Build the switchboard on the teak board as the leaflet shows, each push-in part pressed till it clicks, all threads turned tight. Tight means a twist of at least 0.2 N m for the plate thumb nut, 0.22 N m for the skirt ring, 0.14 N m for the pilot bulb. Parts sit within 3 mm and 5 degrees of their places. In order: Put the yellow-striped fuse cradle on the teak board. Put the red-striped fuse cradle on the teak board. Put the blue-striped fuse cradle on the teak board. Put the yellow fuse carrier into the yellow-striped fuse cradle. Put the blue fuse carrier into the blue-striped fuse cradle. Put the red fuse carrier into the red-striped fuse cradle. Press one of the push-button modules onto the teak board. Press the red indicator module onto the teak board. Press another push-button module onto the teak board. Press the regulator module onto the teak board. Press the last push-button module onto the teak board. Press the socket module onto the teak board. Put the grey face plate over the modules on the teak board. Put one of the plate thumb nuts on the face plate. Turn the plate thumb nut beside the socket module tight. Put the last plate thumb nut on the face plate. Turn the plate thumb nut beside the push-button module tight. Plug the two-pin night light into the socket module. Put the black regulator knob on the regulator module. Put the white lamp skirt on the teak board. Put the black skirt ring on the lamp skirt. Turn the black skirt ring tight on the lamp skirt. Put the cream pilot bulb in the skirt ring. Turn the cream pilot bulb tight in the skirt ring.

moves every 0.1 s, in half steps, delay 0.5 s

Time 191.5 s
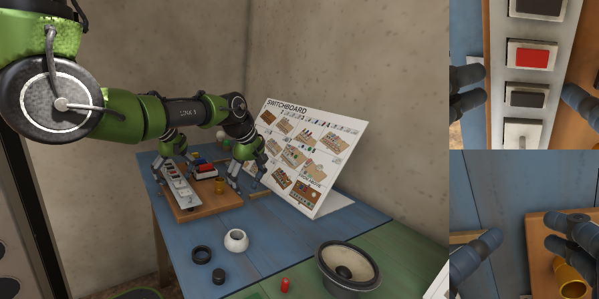C521 R520583393500600499411500455034t500474646i512525647m488525646e447512323 L464590413500600501589500545063t500541641i512460640m488461640e372509435

R480494610500480500500 L475438546500480500500t500491489i500509489m500509489
R476502626500478500500 L461446575500470500500t500488489i500512489m500512489
R474508636502476501500 L448460597500460500500t500489491i500511492m500511492
R473512638502476501500 L440472609500454500500t500501500i500498500m500498500
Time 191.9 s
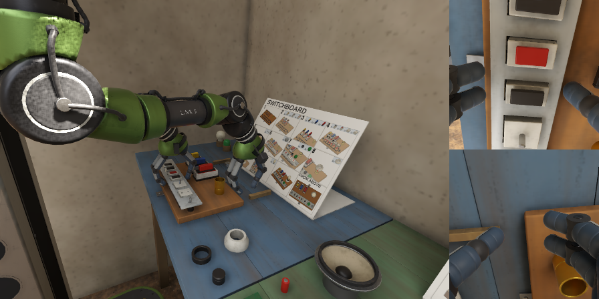C521 R519582395500600499411500454034t500474646i512525647m488525646e447512323 L464589413500600501589500545065t500542641i512460642m488460641e371509435

R475516639502476501500 L439480612500452500500t500495497i500504498m500504498
R476518637502476501500 L439486612500452500500t500497498i500503498m500502499
R476520637502474501500 L444500606502456501500t500492496i500507497m500506497
R474522636502474501500 L450518594502460501500t500492497i500506498m500506498
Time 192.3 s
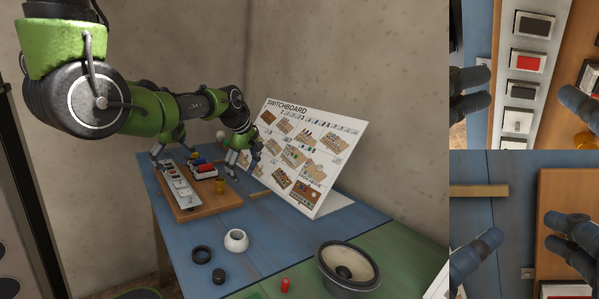C521 R517580410500600499416499446034t500474646i512525647m488525646e454513330 L462580419500600500585500552048t500534633i512468634m488468633e366507434

R475524628502476501500 L463534571503470499500t500499500i500501500m500501500
R478524618502478501500 L475542543503480499500t500502502i500499501
R482524596503482499500 L485536522
R486522571503488499500 L494522508m500499501
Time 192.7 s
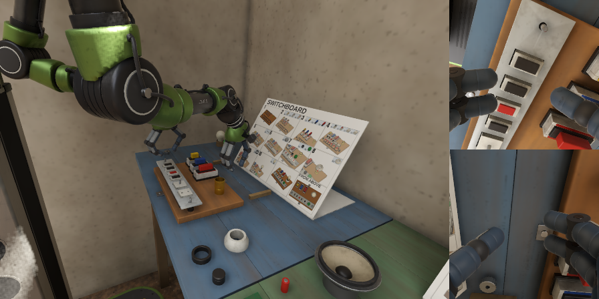C521 R513583432500600499424499435034t500474646i512525647m488525646e461511346 L453576437500600499569501572038t500528629i512473631m488473631e356504425

R489518541501492498500
R493510519 L499502497
R497504505
R500500500502500501500
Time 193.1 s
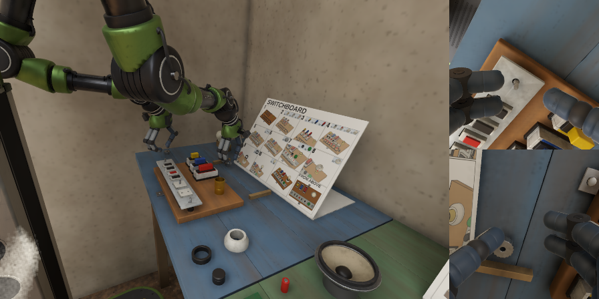C521 R509587454500600499434499425034t500474646i512525647m488525646e467505364 L446580450500600499554501584031t500524628i512476630m488476630e355503414

hold
hold
hold
hold
